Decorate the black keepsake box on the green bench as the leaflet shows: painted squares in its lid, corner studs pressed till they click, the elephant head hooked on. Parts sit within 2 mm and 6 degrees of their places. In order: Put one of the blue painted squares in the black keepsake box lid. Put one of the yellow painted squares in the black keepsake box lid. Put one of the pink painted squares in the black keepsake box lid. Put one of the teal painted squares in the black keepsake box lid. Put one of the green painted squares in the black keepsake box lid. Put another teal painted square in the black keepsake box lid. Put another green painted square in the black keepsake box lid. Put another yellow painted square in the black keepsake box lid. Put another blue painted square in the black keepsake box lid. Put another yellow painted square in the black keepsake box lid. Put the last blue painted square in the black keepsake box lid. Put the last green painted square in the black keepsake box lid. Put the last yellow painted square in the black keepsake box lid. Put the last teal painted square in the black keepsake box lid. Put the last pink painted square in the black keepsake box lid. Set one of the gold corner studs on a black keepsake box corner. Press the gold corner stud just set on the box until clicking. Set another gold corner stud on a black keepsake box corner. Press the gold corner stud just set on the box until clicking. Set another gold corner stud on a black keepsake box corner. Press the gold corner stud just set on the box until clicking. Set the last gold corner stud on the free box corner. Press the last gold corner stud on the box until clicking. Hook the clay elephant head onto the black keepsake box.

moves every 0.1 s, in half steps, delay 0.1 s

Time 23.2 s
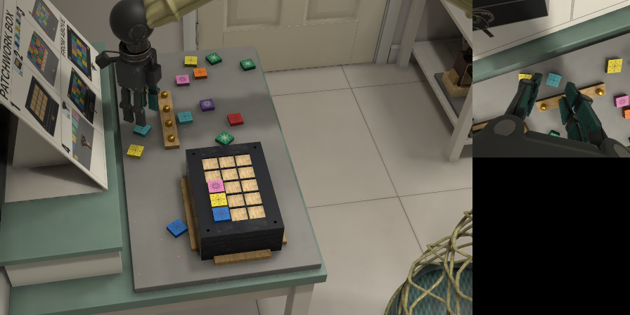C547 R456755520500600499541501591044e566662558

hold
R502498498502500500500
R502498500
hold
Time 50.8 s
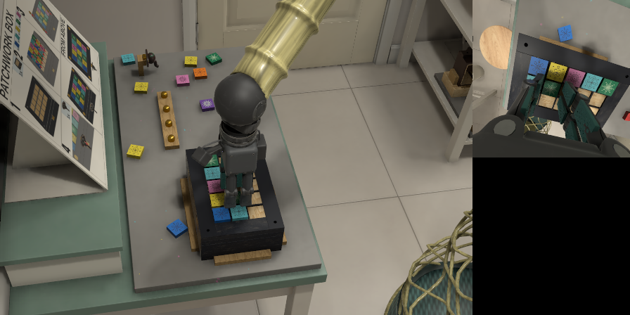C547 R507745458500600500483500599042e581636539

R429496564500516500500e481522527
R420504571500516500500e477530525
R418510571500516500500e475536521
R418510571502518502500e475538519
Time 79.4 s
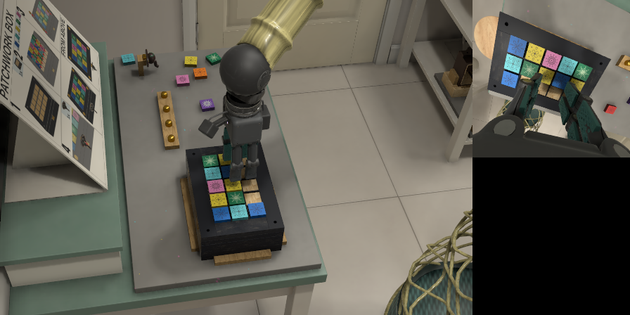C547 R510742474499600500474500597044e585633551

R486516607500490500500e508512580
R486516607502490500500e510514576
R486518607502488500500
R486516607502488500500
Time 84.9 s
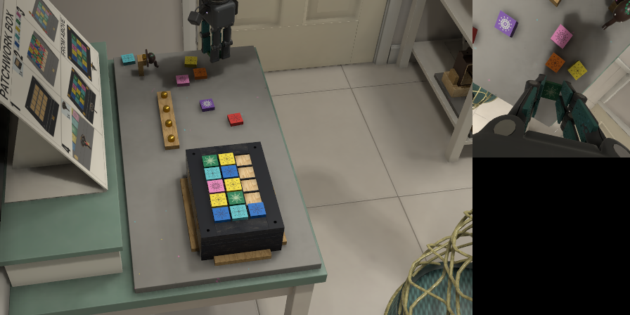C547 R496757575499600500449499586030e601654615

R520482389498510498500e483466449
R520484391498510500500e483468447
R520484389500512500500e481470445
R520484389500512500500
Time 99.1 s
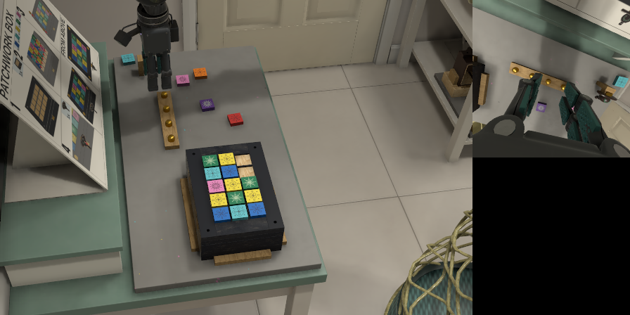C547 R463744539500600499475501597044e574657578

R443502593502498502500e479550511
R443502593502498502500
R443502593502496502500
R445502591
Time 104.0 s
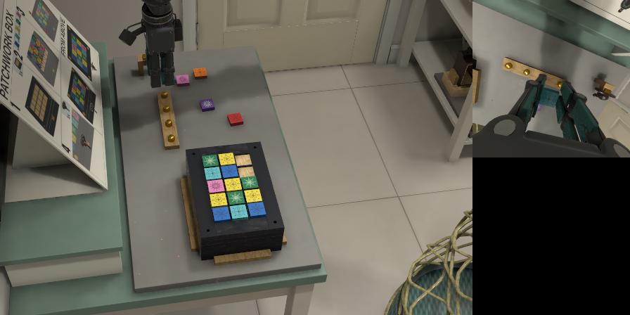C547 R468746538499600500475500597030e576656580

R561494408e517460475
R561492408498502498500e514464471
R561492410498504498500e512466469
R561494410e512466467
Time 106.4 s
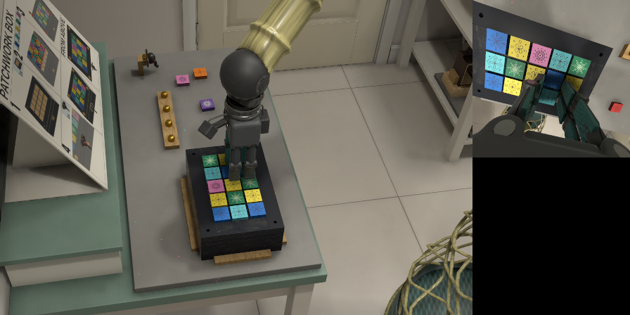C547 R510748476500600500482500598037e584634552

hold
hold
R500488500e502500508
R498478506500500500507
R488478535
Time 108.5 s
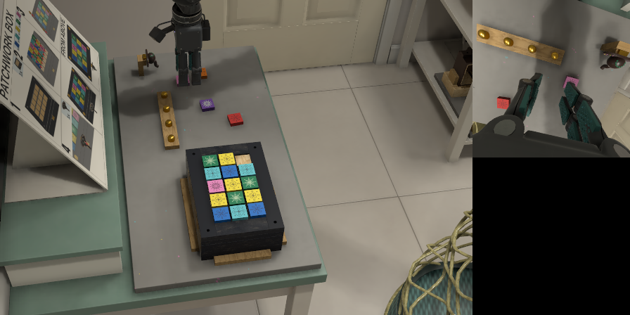C547 R479757557500600499483501599044e584656596

R488542531
R495526510
hold
hold
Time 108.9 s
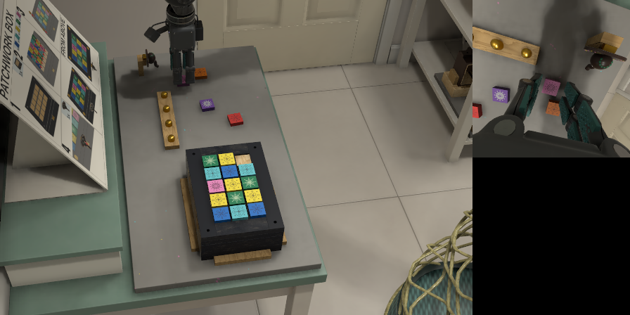C547 R476764564500600499483501599044e583660598

hold
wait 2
R502498498
hold
hold
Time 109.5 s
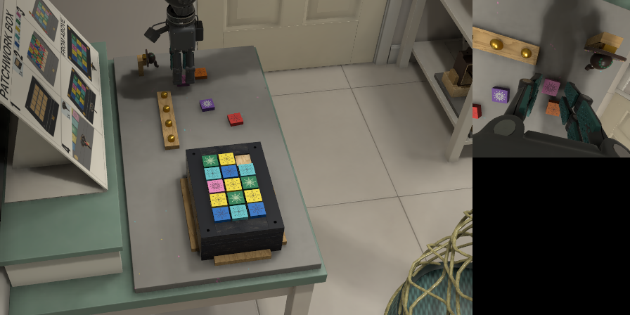C547 R476764564499600500483500599044e583660598

R500500498
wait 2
R500510500
R500520500
R500522498
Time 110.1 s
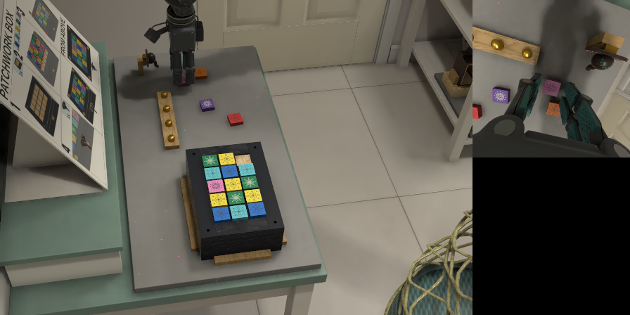C547 R476765563499600500483500599044e582661597

R500514498
hold
hold
R500498500500498500483
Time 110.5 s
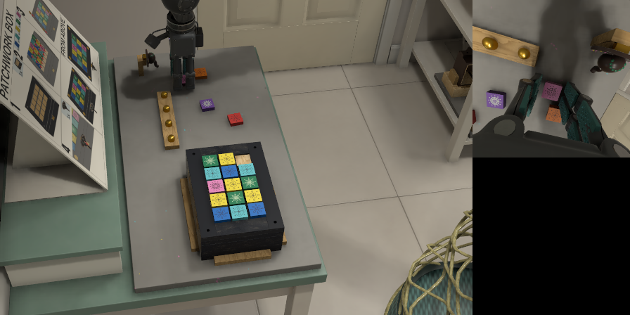C547 R476768563499600500483500599044e581661597

hold
hold
hold
hold
R500500500500500500496
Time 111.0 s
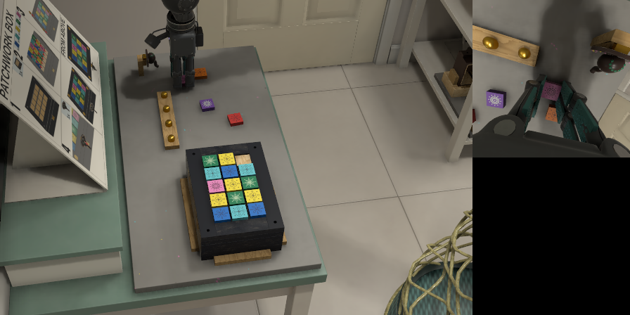C547 R476767563499600500482500598030e582661597

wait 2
R500488498
R502476494
R513464473e510480495
R525460449e511470487
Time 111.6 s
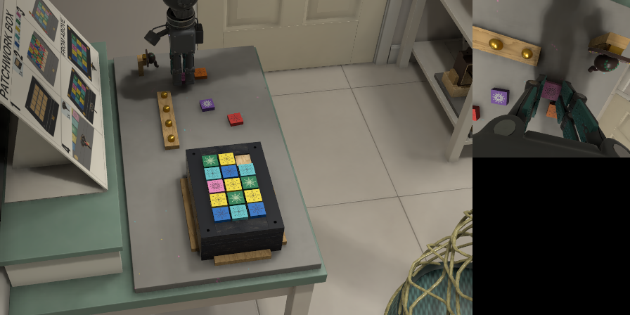C547 R477763561499600499482501598030e583659597

R534462426e511460477
R539470412e508460469
R541476408e506462466
R543478407500500498500e506466464
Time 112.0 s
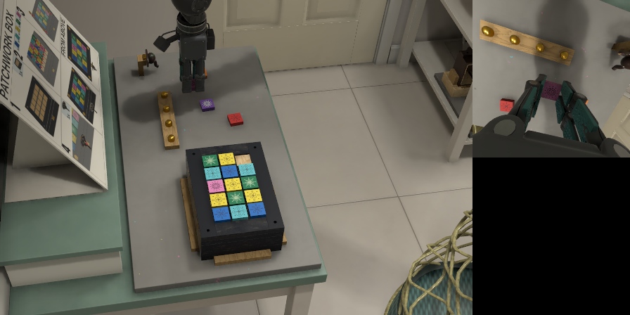C547 R484757546499600500482500598030e585652593

R543474407e506466464
R543476407e506468462
R541474408e506466460
R541476408e504468458
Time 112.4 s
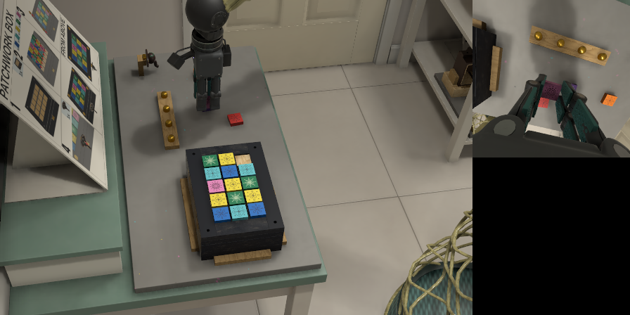C547 R493752526499600500482500598030e586644584

R541476408e506470456
R543478407e505472454
R543476407e505472452
R543476407e505474452
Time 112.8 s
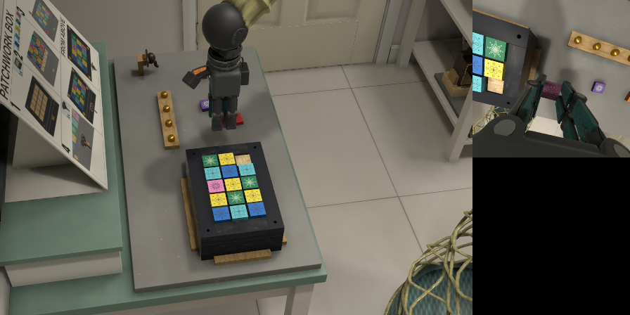C547 R503747504499600500482500598030e588636572

R541478412e503478452
R536482420e503480454
R528498436e498490462
R520516457e492500472
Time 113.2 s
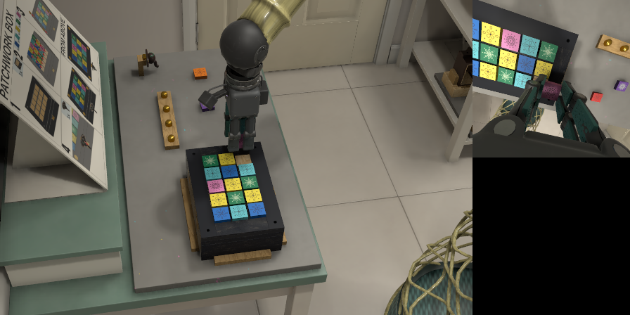C547 R511743488500600500482500598030e589632564

R509522479e491506486
R504518494e492506496
R502512500
R500508500
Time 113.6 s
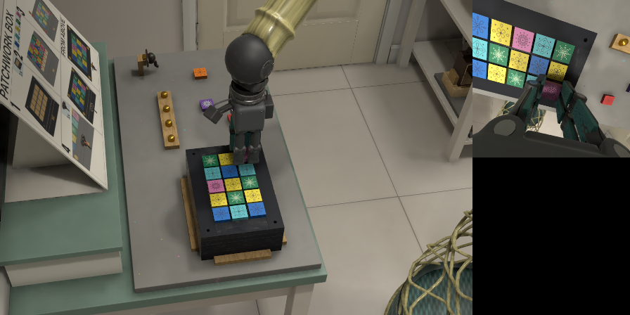C547 R512747484500600500482500598030e587632560

R500506500
hold
R500500500
hold
R500500500500500500510
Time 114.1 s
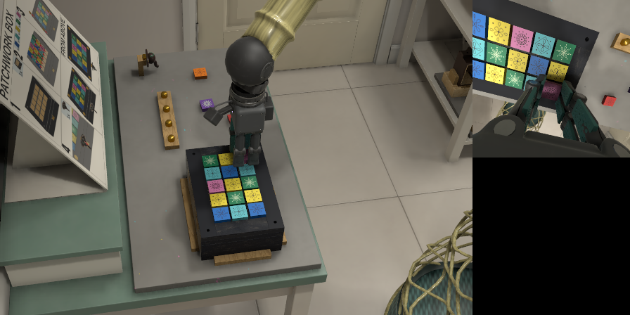C547 R512748484500600500482500598030e587633560

R500500500500500500507
hold
hold
hold
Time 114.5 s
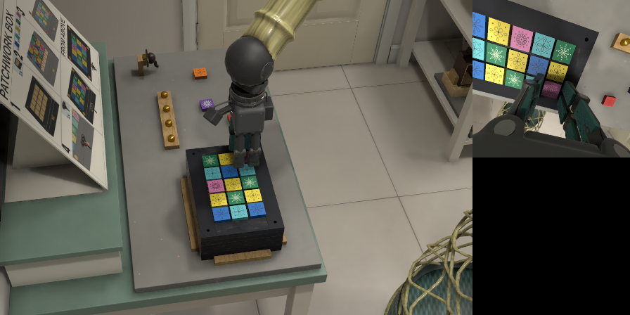C547 R512748484500600500482500598037e586633560

hold
R500488500
R496476502500498500486
R477476515500486500500
R456484531500474500500
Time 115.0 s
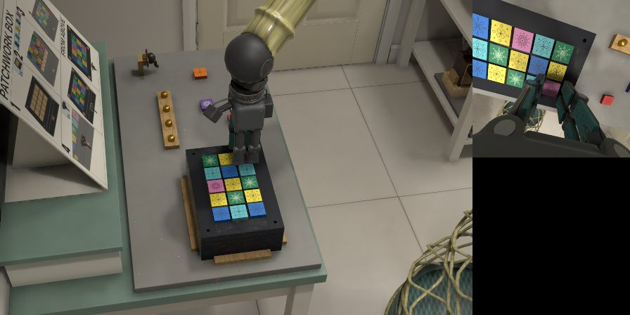C547 R512746485500600500482500598026e587632560

R440498541500470500500e476540535
R436504546500468500500e472548536
R436510546500466500500e470550532
R434512546500466502500e471546526
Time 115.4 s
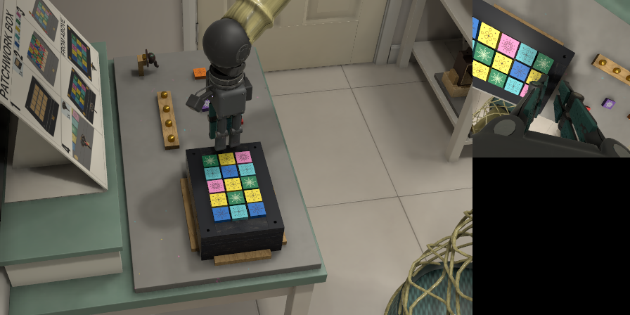C547 R501744493500600500461500592023e583639567

R434512546500466502500e471546522
R436512546502466500500e473548520
R436516546502466500500
R438526544500466502500
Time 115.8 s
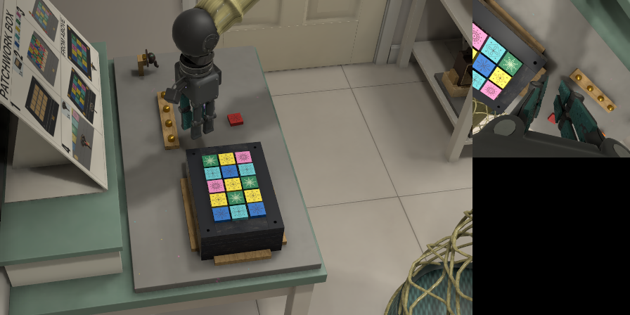C547 R487747503500600500439500579023e577650572

R446538537500466502500
R458548528500468502500
R473550516500478502500
R488544507500488502500e486530505
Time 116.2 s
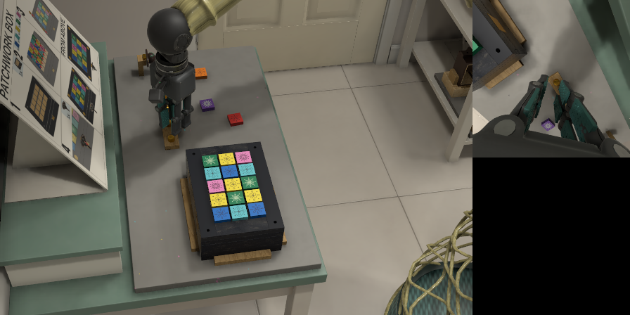C547 R474756512500600500420500560023e570663574

R498524502e492518504
R500508500
hold
hold
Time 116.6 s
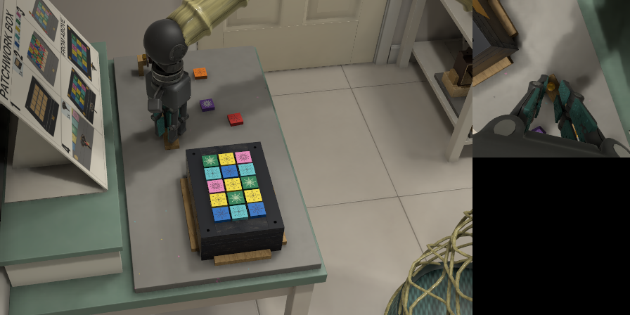C547 R473761512500600500418500557023e569665575

R500512498
R500524500
R502524500
R502514500
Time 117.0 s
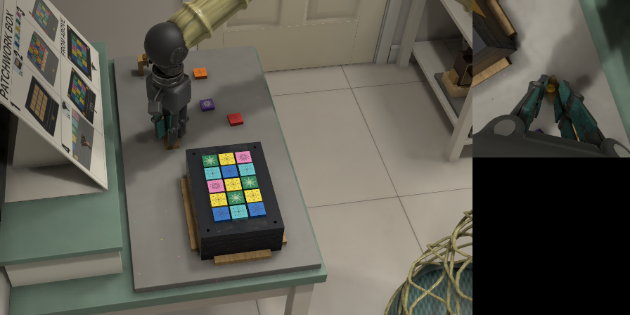C547 R473763512499600500418500557023e568666575

R502508498
R500506498
hold
hold
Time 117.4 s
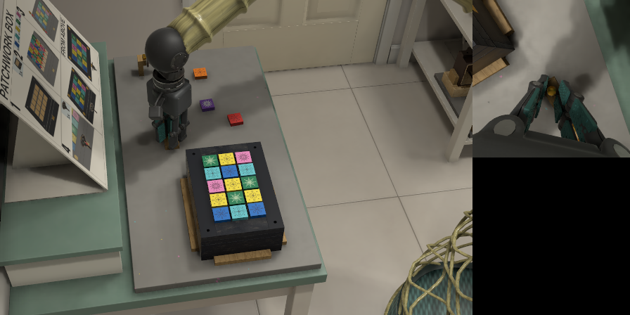C547 R473765512499600500418500557023e568667574

R500498500500498500477
hold
hold
hold
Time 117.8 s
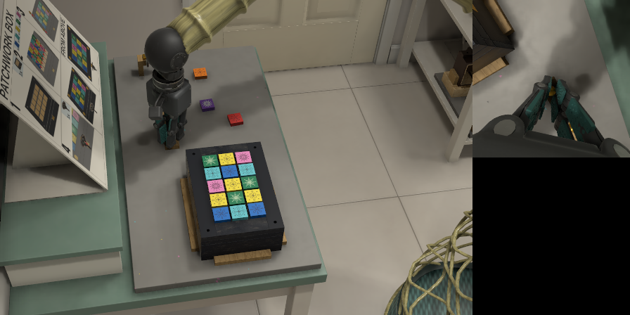C547 R473765512500600500418500557012e568667574

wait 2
R502488500
R502472498
R506444492
R511424481e516464495
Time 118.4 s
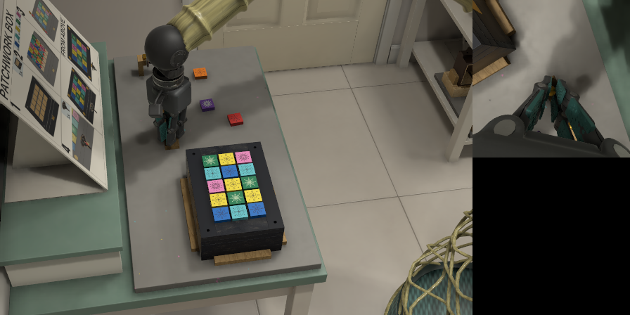C547 R473763512499600500418500557011e569666575

R525424453e515460485
R540440426e512460471
R547454413e510460461
R547464415e508466461
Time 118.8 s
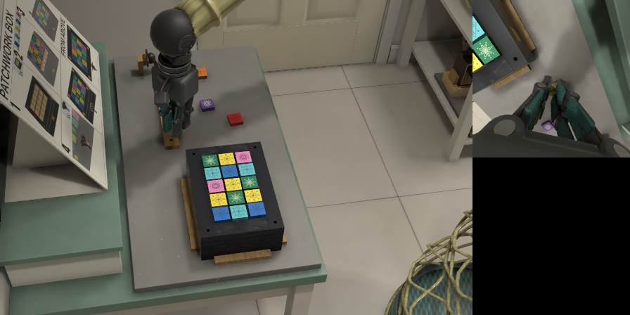C547 R478748503499600500418499557011e572657571

R538486434e502482470
R524506457
R511510477
hold
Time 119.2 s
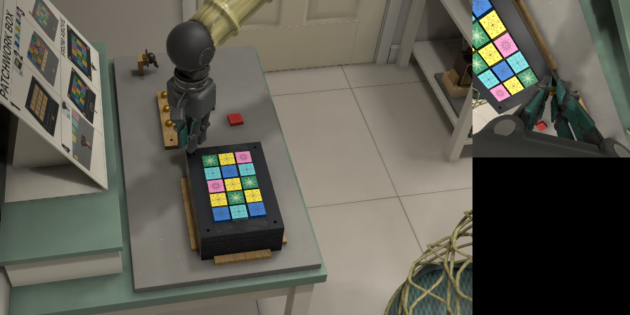C547 R486745488499600500418499557011e573652565

hold
hold
hold
hold
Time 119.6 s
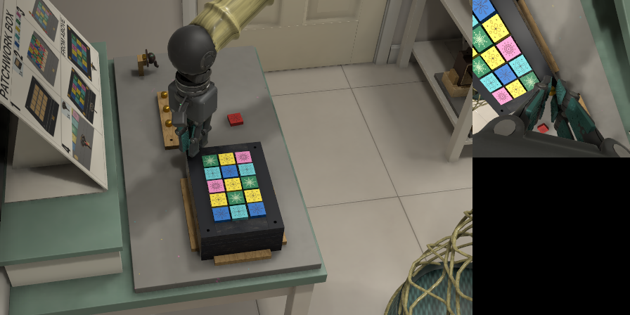C547 R487745487500600500418500557011e573652564

R500504500500502500500
R500510500
R500512500
R500512500
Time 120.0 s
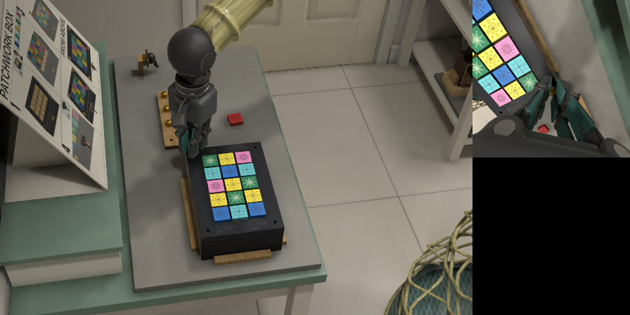C547 R487747487500600500418500557011e573653564

R500512500
R500512500
hold
hold
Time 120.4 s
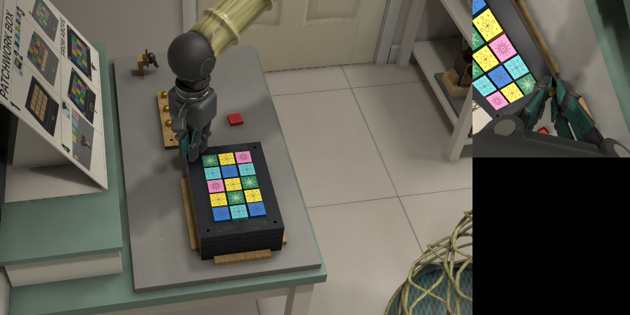C547 R487749487500600500418500557011e572654564

hold
hold
R500500500500500500510
R500500500500500500507
hold
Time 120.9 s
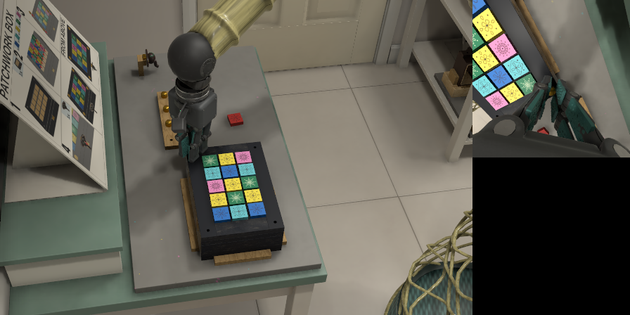C547 R487749487500600500418500557017e572654564

hold
R502498500
R502490500
R500482498
R500486498
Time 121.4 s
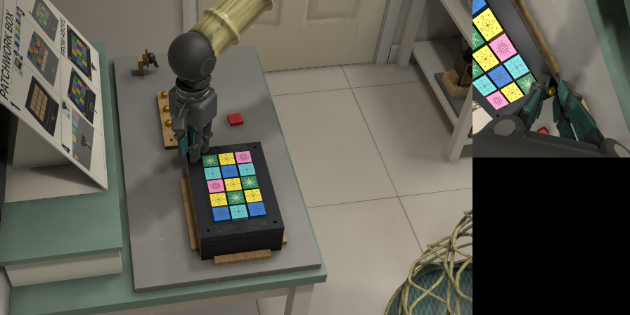C547 R487749488500600500418500557018e572653564

hold
R500500500
R500498500500500500482
hold
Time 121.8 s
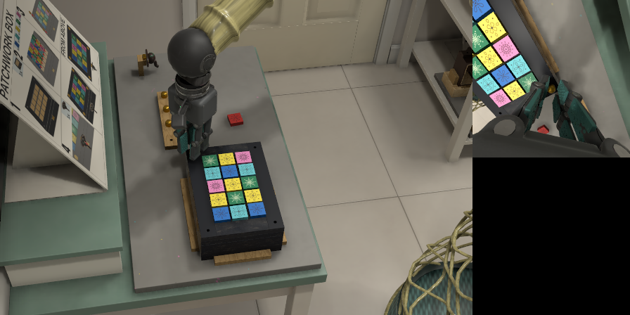C547 R487747487500600500418500557017e573652564

hold
hold
R500502500
R500504500
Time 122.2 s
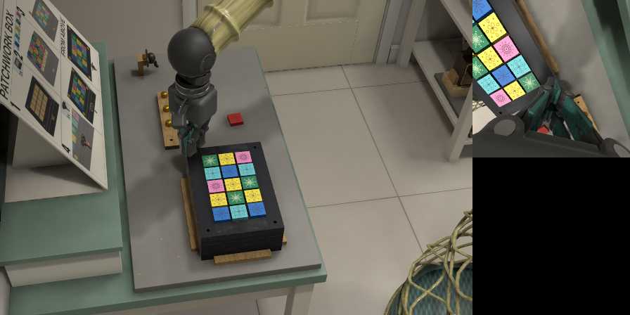C547 R487747487500600500418500557000e573652564

R500506500
R500506500
hold
hold
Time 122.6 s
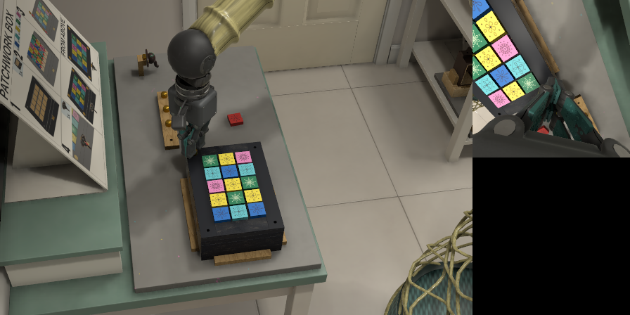C547 R487748487500600500418500557000e572653564

R500508500
R500514500
R500522500
R500526500e492514502
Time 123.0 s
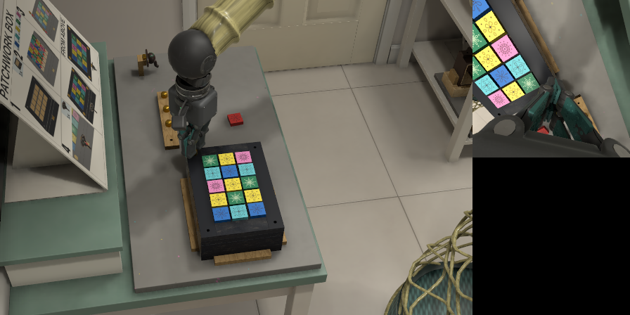C547 R487748487499600500418500557000e572653564

R500526500e492514502
R500524500e494510500
R500514500e496506500
R500504500e498502500
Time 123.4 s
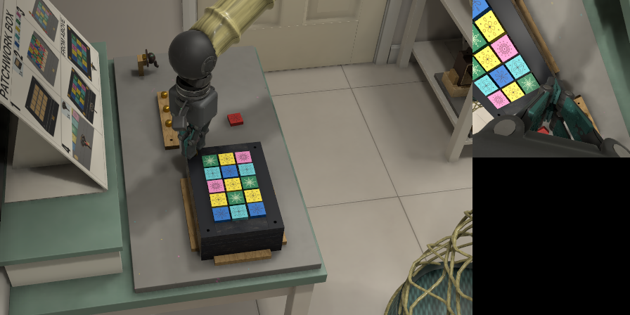C547 R487748487499600500418499557000e572653564

R500502500
hold
hold
R500490500
R498480504500500500517
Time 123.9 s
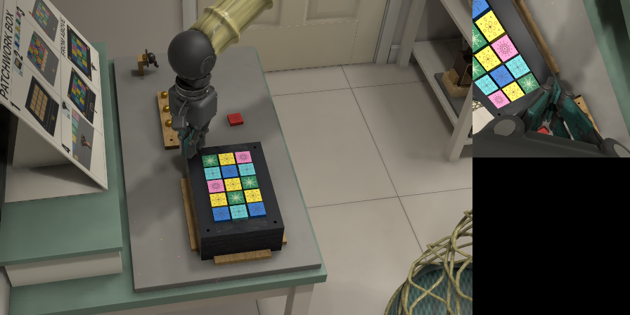C547 R487748487500600500418500557000e572653564

R489470525
R479476549
R468500572e500518536
R463528584e494532542
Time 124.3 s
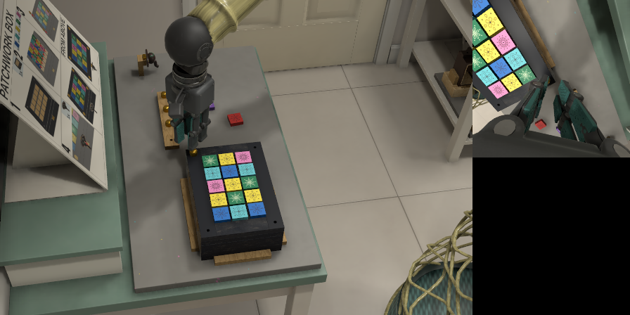C547 R484743495499600500418500557023e574653569

R461542588e492536542
R463544586e492536540
R466544580e492536535
R468546574502500500500e494534528
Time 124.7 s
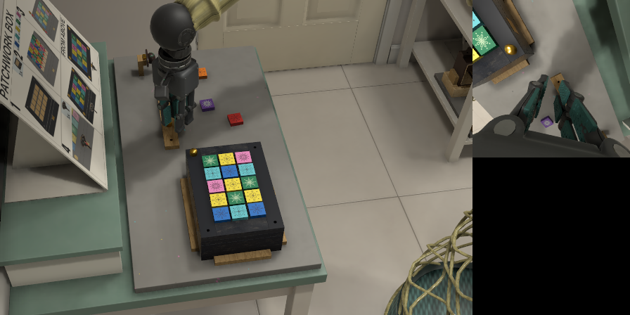C547 R476752513500600499418500557023e572661578

R477544555e491530519
R486538533
R493520514
hold
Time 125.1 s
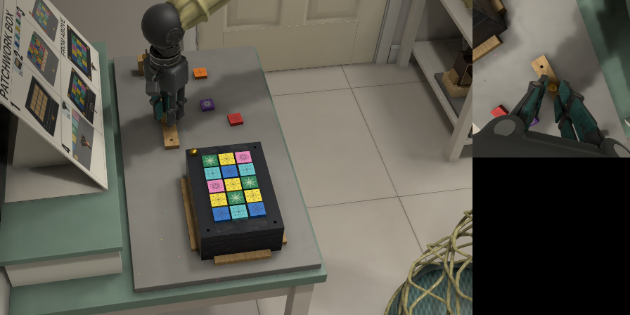C547 R471760523500600500418500557023e571666581

hold
hold
R502514500
R502524500500498500500
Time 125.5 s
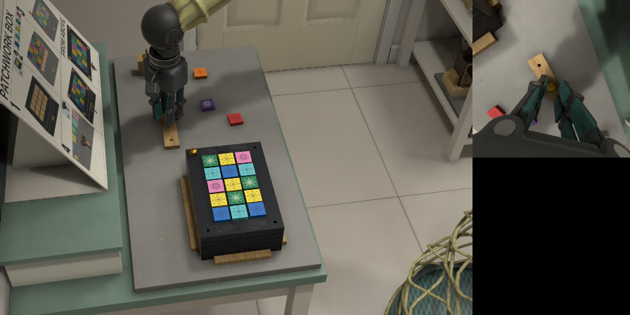C547 R471760524500600500418500557023e571666581

R500524500
R500516500
R500510498
hold
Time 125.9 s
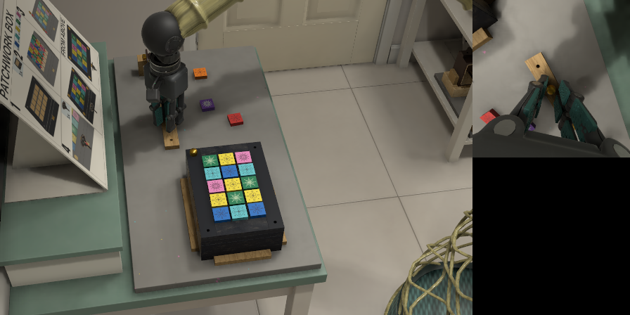C547 R471765524500600500418500557023e570668581

R500502500
R502500500500500500477
hold
hold
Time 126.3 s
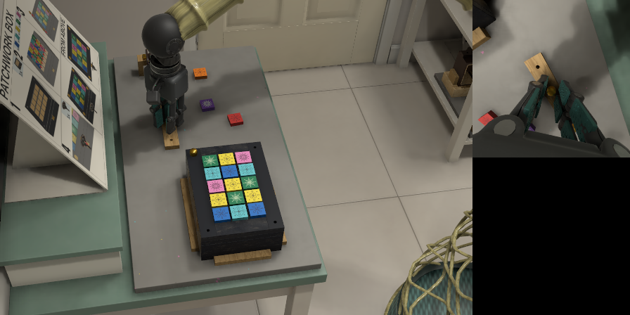C547 R471766524500600500418500557022e569668581

hold
hold
hold
R500488500
R500472498
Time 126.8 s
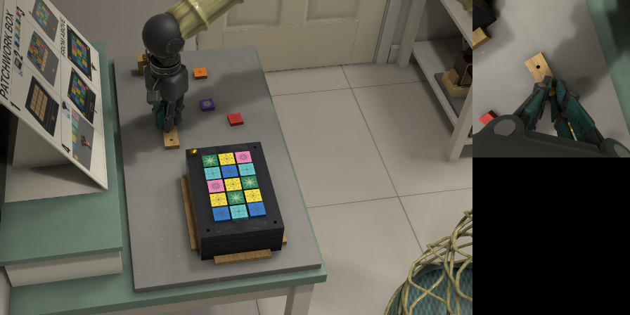C547 R471765524500600500418500557011e570668580

R504444494e512476501
R511424483e518466499
R530420460e522454493
R546434435e521450483
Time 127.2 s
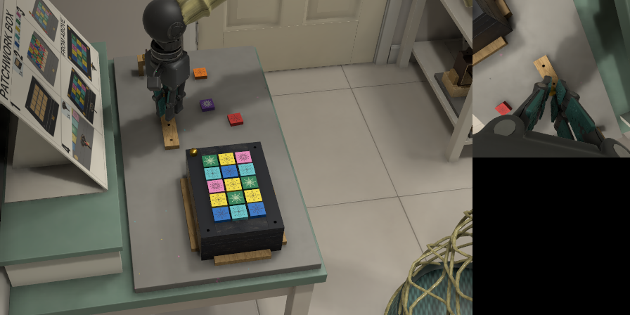C547 R473753522500600500418500557011e572663581

R556458419e517454475
R561478412e512462471
R563488410e510468469
R565488408e510468467
